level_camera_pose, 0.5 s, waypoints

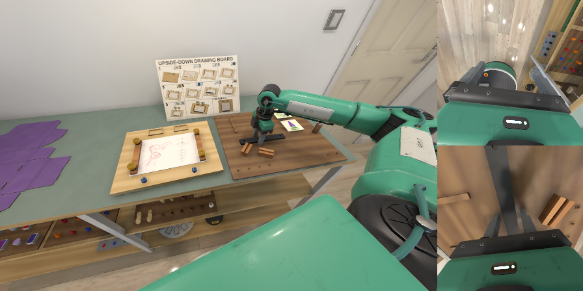R 184 462 497, 0 100 0, 20 0 -98, 46. L -611 442 -182, 1 100 1, -21 0 98, 110. Base. Head -23 46. Camera 486, 0 72 70, 100 0 0
R546616374500600500520500402046 L347610205501600501479500598110 B500500500 E500500

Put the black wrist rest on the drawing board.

R546616374500600500520500402006
